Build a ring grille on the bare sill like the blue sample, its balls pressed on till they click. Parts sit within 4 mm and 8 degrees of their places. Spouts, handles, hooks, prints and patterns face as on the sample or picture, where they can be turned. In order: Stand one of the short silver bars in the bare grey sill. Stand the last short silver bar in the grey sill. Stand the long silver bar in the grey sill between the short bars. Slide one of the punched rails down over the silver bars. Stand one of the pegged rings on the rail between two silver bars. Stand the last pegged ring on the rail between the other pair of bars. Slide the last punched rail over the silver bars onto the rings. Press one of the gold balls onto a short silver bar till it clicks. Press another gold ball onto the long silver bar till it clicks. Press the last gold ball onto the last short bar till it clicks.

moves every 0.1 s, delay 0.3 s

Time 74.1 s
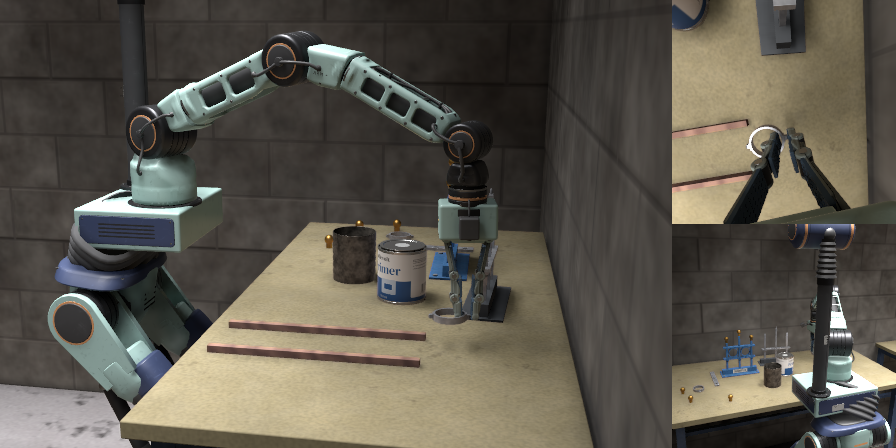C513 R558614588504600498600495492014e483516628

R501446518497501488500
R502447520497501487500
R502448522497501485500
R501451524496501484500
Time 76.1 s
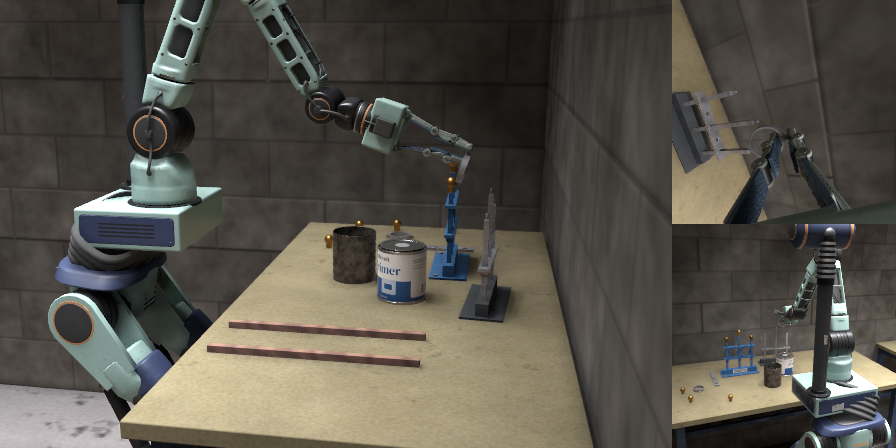C513 R561562648593526474527404498014e445468666

R506544515499500493500
R510538510500499494500
R517525502
R522511496500500499500
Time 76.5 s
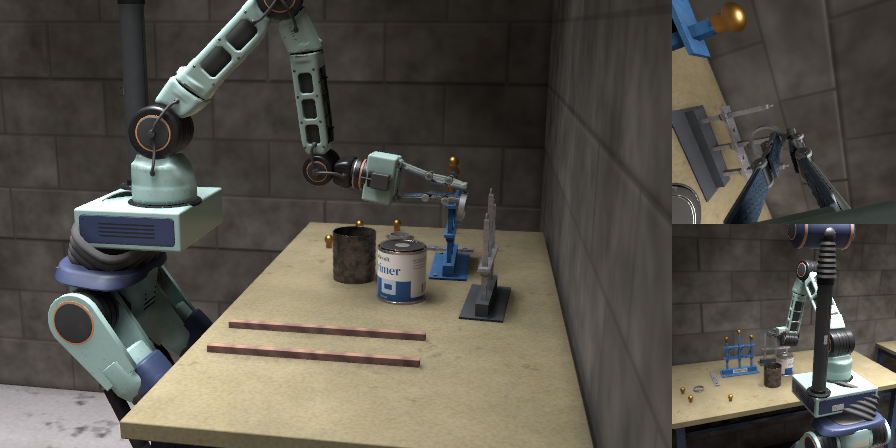C513 R562583657596512473512401499014e475487665

R518503495
R511501497
R506500498
R504500499
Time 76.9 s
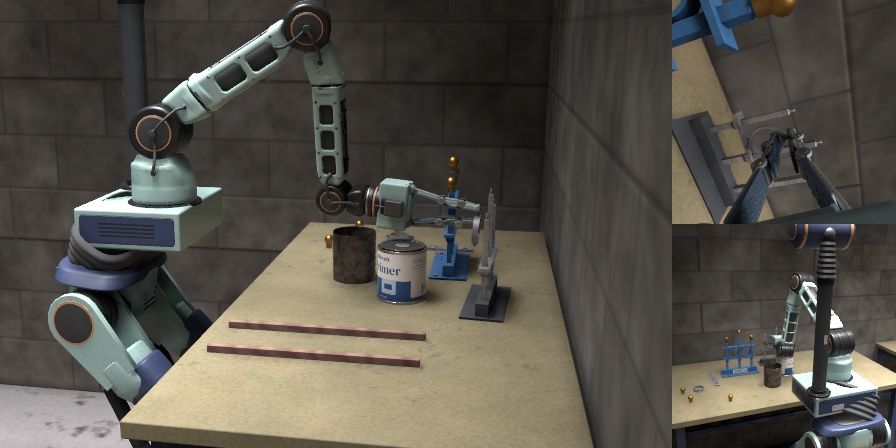C513 R570592658596507473507400499014e488501665

hold
hold
hold
hold
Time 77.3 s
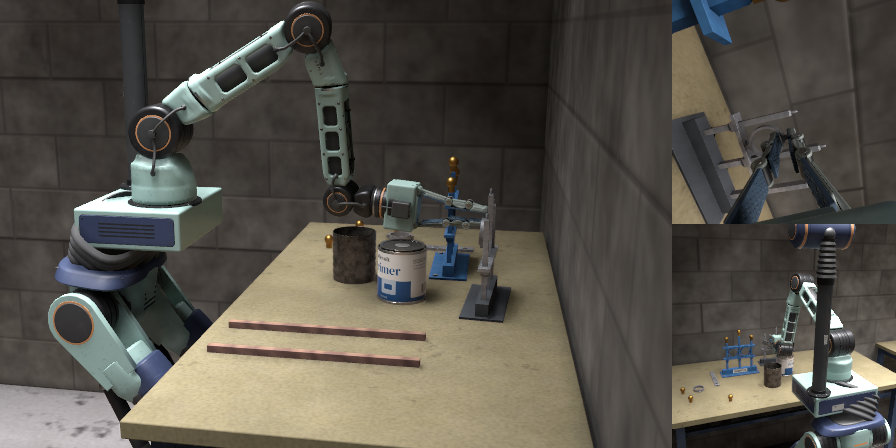C513 R572593657596507473507400499014e489502664

R504500499
R508501498
R509503497
R508503498
R505504499
R502505500
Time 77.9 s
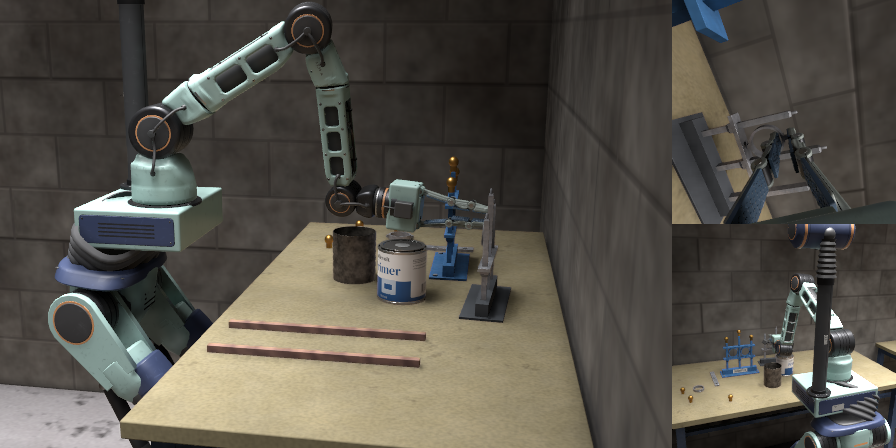C513 R574593656596507473507400499014e489503664

R500505500
R500504500
hold
R500502500
